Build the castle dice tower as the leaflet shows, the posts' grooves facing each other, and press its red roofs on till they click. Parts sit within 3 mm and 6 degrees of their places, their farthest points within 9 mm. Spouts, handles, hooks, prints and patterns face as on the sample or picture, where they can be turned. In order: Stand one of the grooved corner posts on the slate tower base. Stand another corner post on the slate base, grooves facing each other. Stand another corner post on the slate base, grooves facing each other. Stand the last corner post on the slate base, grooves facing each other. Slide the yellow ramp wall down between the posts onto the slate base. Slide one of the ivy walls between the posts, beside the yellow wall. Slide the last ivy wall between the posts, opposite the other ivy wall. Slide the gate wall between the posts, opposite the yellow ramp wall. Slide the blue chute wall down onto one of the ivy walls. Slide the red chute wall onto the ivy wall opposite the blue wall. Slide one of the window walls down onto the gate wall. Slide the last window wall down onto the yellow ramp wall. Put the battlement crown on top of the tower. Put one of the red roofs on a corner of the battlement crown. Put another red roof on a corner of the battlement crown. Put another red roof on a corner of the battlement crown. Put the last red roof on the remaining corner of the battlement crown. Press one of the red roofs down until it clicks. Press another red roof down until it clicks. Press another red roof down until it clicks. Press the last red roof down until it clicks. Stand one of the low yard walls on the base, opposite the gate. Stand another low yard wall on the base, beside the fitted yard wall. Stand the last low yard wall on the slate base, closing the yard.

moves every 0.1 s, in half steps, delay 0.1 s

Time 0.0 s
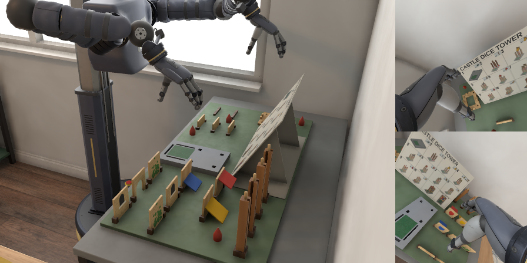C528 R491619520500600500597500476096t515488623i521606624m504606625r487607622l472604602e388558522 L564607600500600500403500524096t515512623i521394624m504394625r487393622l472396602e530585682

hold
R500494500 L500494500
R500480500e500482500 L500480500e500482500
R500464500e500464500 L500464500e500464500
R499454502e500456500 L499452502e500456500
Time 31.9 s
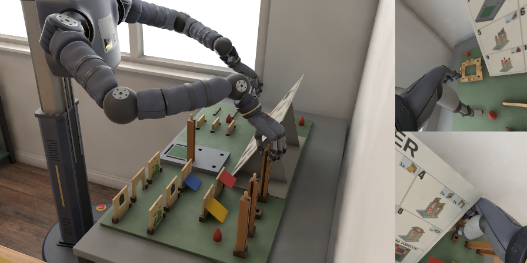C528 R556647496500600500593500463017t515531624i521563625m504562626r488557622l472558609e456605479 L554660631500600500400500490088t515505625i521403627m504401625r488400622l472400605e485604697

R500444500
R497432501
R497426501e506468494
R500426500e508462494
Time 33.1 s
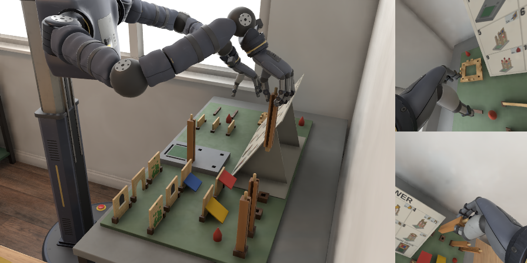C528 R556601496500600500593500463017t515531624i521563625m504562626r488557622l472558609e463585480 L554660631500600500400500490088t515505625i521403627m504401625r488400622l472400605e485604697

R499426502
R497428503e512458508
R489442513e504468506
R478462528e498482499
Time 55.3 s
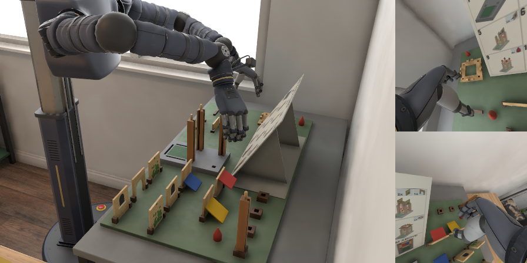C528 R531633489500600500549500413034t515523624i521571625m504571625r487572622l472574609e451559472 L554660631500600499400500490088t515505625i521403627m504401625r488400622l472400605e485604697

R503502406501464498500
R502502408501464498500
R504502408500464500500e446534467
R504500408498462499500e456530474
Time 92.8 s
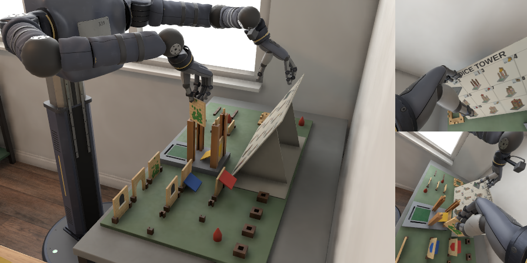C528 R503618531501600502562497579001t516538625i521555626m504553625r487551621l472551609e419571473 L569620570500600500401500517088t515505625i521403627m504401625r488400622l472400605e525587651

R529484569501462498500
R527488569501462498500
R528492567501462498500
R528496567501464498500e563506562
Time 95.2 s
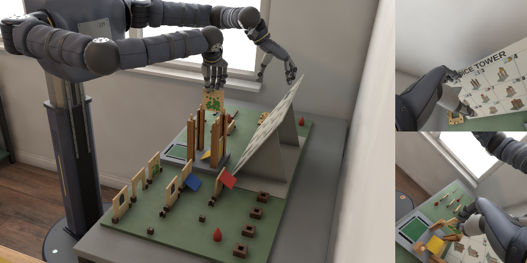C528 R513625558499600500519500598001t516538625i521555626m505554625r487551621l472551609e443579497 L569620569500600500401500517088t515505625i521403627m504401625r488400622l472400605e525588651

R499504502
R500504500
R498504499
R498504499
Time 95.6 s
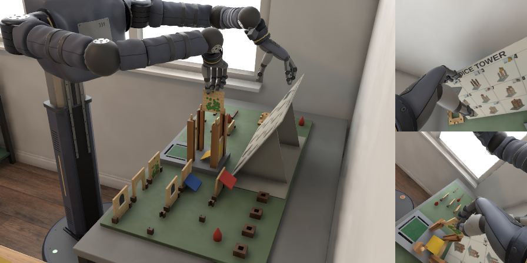C528 R513626558499600500518500598001t516538625i521555626m505554625r487551621l472551609e443580497 L569620569500600500401500517088t515505625i521403627m504401625r488400622l472400605e525588651

hold
hold
hold
R500516500
R500532500499502502500
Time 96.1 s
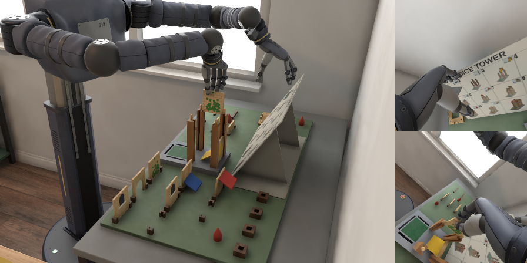C528 R513626558499600500518500598001t516538625i521555626m505554625r487551621l472551609e443581497 L569620569500600500401500517088t515505625i521403627m504401625r488400622l472400605e525588651

R500544500e497520501
R500552500500502500500e496518499
R498558499
R498556499
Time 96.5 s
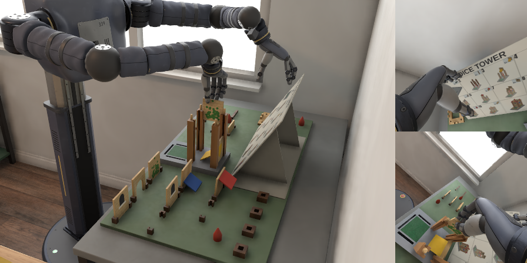C528 R513637558498600500520500598001t516538625i521555626m505554625r487551621l472551609e443586497 L569620569500600500401499517088t515505625i521403627m504401625r488400622l472400605e525588651

R500554500501502498500
R500554500
R500556500498502499500
R500556500498502499500
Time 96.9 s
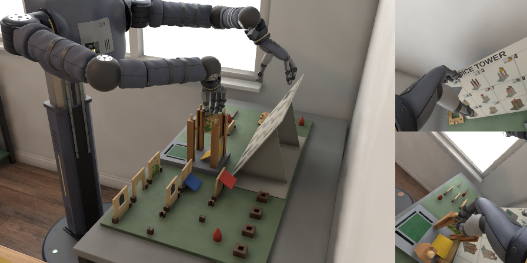C528 R513651558499600500521500598001t516538625i521555626m505554625r487551621l472551609e442593498 L569620569500600500401500517088t515505625i521403627m504401625r488400622l472400605e525588651

R500554500
R498550499500502500500
R498538499
R500524500t500511497i500493498m500498499
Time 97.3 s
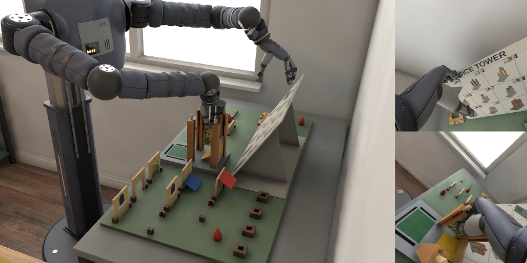C528 R513661558499600500522500597001t516538625i521555626m505554625r487551621l472551609e442600500 L569620569500600500401500517088t515505625i521403627m504401625r488400622l472400605e525588651

R500512500t500504499i500498500m500499500r500499500e496516505
Rt500499500i500501500m500501500r500501500l500501500
Rt500498500i500502500m500502500r500502500l500503500
Rt500497500i500503500m500504500r500504500l500504500
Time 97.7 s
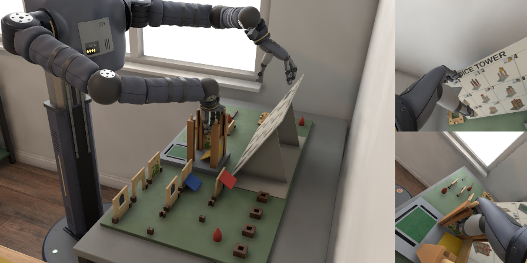C528 R513664558499600500522500597005t516536625i521557626m504555626r487552621l472552609e441602501 L569620569500600500401500517088t515505625i521403627m504401625r488400622l472400605e525587651

Rt500496500i500504500m500505500r500505500l500505500
Rt500495499i500506499m500506500r500508500l500509500
Ri500504499r500508500
Rt499498500l500507500
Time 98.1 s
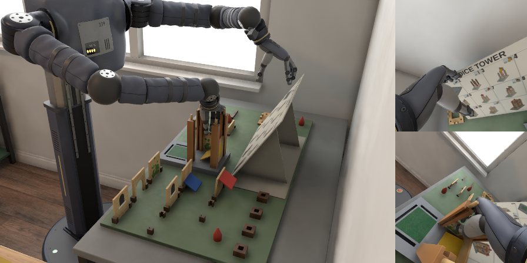C528 R513664558499600500522501597015t516532624i521562625m504561625r487560621l472561609e441602501 L569620569500600500401499517088t515505625i521403627m504401625r488400622l472400605e525587651

hold
hold
hold
R500484500
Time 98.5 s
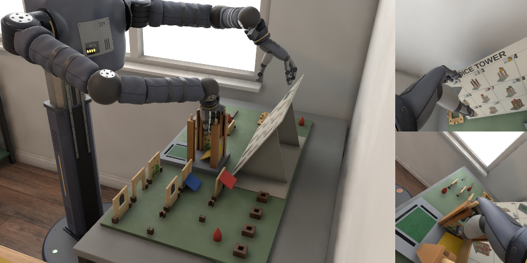C528 R513664558499600500522501597017t515531625i521563625m504562626r487563621l472565609e441602501 L569620569500600500401500517088t515505625i521403627m504401625r488400622l472400605e525587651

R500466500
R498448499
R498436499
R500428500e504458489
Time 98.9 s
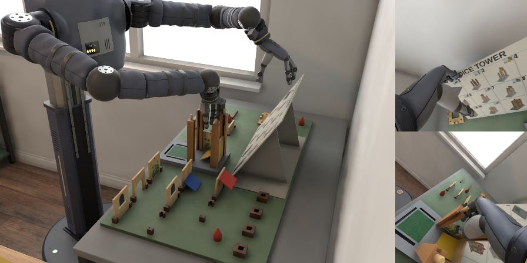C528 R513653558499600500522501597017t515531625i521563625m504562626r487563621l472565609e441597498 L569620569500600500401500517088t515505625i521403627m504401625r488400622l472400605e525587651

R499428502e503456491
R499428502e504460493
R495432496500502500500e496464486 L498498499
R478444478500512500500e479468463 L494484498
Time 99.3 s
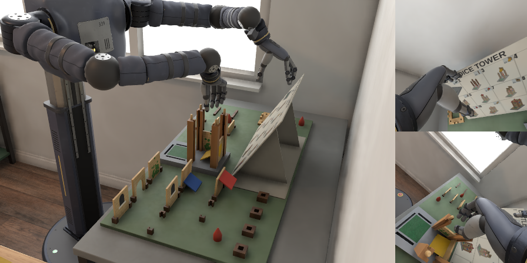C528 R513637558499600500523501597017t515531625i521563625m504562626r487563621l472565609e442587496 L569620570499600500401499517088t515505625i521403627m504401625r488400622l472400605e525587651

R459458459500524500500e451470434 L486474493
R445478445500532500500e437480425 L457480479501504498500
R438494441502534501500e426488426 L429492465501506498500t500497500i500497499m500504500r500504500l500501500
R437502438502534501500e418486430 L415506458500508500500t500489500i500505499m500512500r500512500l501507503
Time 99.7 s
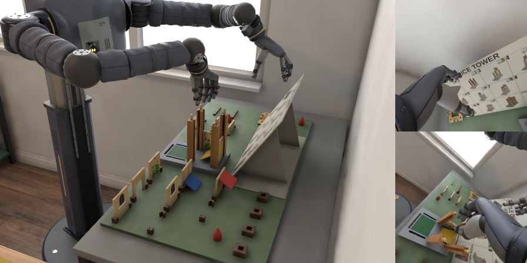C528 R502631547499600500544500590017t515531625i521563625m504562626r487563621l472565609e429582480 L560616565500600500402500519087t515505625i521403627m504402625r488401622l472401605e525586648

R439506439500534500500e418482438 L409520456500508500500m500512500r500512500l500506503
R440508441500536500500 L407526455500508500500t500491499i500505498m500512500r500512500l500509503e506514464
R440506441500536500500 L409524458499508502500t500491499i500506499m500512500r500512500l500515502e505508460
R438508441500536500500 L407522455499508502500t500490500i500510500m500512500r500512500l500515501
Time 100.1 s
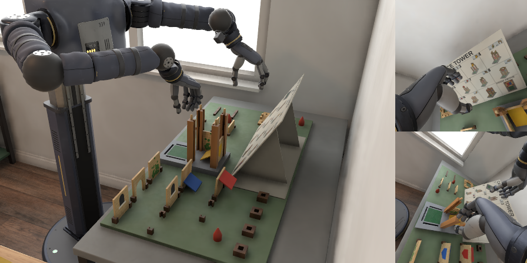C528 R489633533500600500567500575017t515531625i521563625m504562626r487563621l472565609e410578467 L540621555500600500403500525062t515491624i521410625m504418625r488417622l472414609e527589641

R436510440499534502500 L407524455502508501500t500489500i500512500m500512500r500512500l500512500
R439508439499534502500 L407524455502508501500t500490500i500511500m500512500r500512500l500512500
R440510439500536500500 L407524455500508500500t500491500i500512500m500512500r500512500l500512500
R440508441500536500500 L407524457500508500500t500491500i501512500m500505500r500505500l500505500e495508428
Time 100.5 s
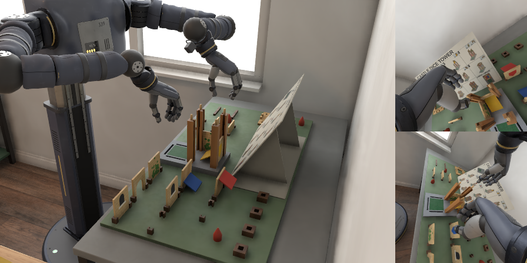C528 R475635519500600500584500554017t515531625i521563625m504562626r487563621l472565609e390578461 L520626545500600500405500531035t515479624i520425626m504434625r488433622l472431609e527594626

R438508441500534500500 L407524457500508500500t500490500i501512500m500504500r500504500l501504500e498478427
R438508441499534502500 L409522456499508502500t500497499i500503499m500503499e495458422
R438510441499536502500 L409524456499508502500t501487496i499507498m500506498e490454418
R440508439500536500500 L411534457500508500500t500499500i500502500m500501500l500501500e480456411
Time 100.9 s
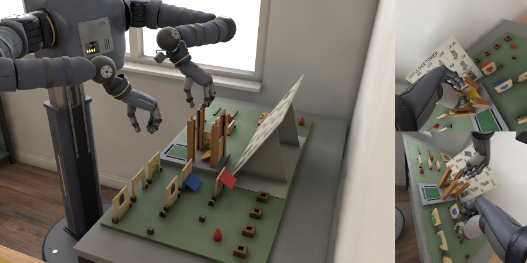C528 R460637504500600500597500525017t515531625i521563625m504562626r487563621l472565609e369578459 L497633534500600500407500538013t516467622i521437624m504440624r488437622l473435609e525587608

R438510441500534500500 L416544461500508500500t501490498i500507499m500501500e472478414
R438510441499534502500 L423556465500508500500t501484495i500510497m500503499e468512426
R440508441499536502500 L431568468500506500500t500502501i500499500m500499500e465540435
R443508444500534500500 L435574469499506502500t499509503i500495502m500497501e459548440
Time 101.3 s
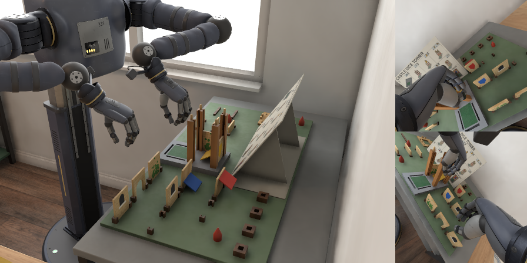C528 R448639492500600501600500501017t515531625i521563625m504562626r487563621l472565609e349579463 L482644526501600500409501542000t516457621i521444623m504441624r488437622l473435609e518588591

R448508448500530500500 L438574472499506502500e459548448
R462504462497522501500 L443570474500506500500e461544455
R476502477497514501500 L453562477500504500500e464540464
R489502488500506500500 L469546485e474532478
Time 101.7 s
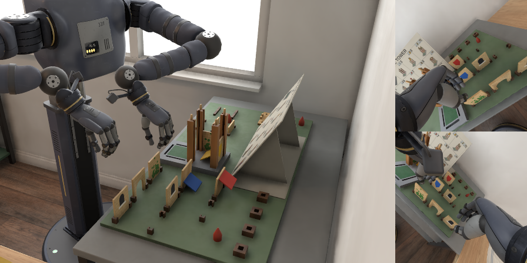C528 R439640483500600500599500484017t515531625i521563625m504562626r487563621l472565609e338579467 L469660520500600500411500546016t515469624i521438626m504437625r488437622l473435609e510598580

L485532495e486520491
L496516501
R501498503
hold
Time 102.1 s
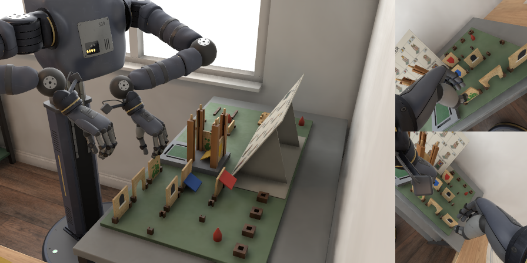C528 R439640483500600500599500483017t515531625i521563625m504562626r487563621l472565609e337579468 L467664519500600500411500546016t515469624i521438626m504437625r488437622l473435609e508600579

hold
L500500500
hold
L500500500
hold
L500502500500502500500
L500512500
L500524500
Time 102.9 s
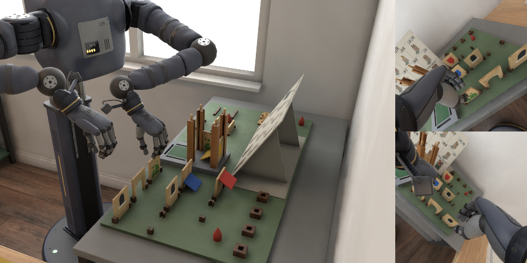C528 R439640483500600500599500483017t515531625i521563625m504562626r487563621l472565609e337579468 L467665519500600500411500547016t515469624i521438626m504437625r488437622l473435609e508601579

L500528500
L500524500
L500514500
hold
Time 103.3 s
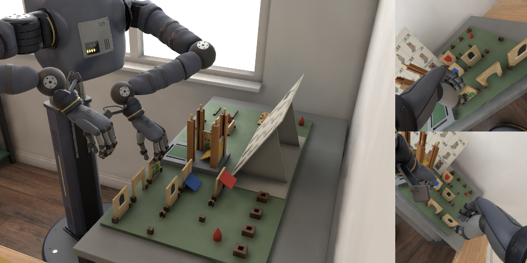C528 R439640483500600500599500483017t515531625i521563625m504562626r487563621l472565609e337579468 L468670519500600500411500547016t515469624i521438626m504437625r488437622l473435609e507604579

hold
Lt500496500i500505500m500504500r500504500l500504500
Lt500495500i500506500m500505500r500505500l500505500
Lt500495500i500506500m500505500r500505500l500505500
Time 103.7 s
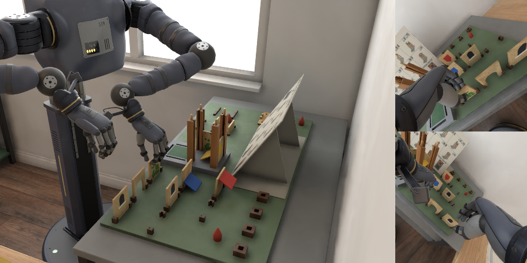C528 R439640483500600500599500483017t515531625i521563625m504562626r487563621l472565609e337579468 L467670519500600500411500547010t515466624i521441626m504441625r488440622l472438609e507604579

Lt500496500i500506500m500505500r500505500l500505500
Lt500496500i500506500m500505500r500505500l500505500
Lt499500500i500502499m500505500r500506500l500506500
Lt500497499i500504498m500500499r500507500l500507500
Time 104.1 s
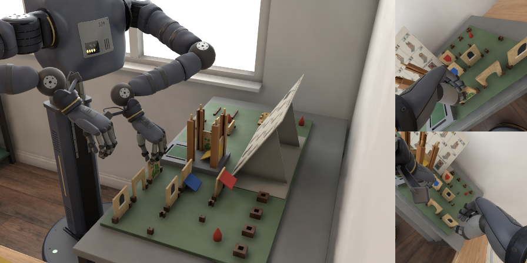C528 R439640483500600500599500483017t515531625i521563625m504562626r487563621l472565609e337579468 L467670519500600500411500547004t515464625i521445627m504446626r488446622l472445609e507604579

Lt501491497i500506498m500500499
Lt501485495i499508498m500501499
Lt501484494i499509497m500503499r500503498
Li499510497r501504498
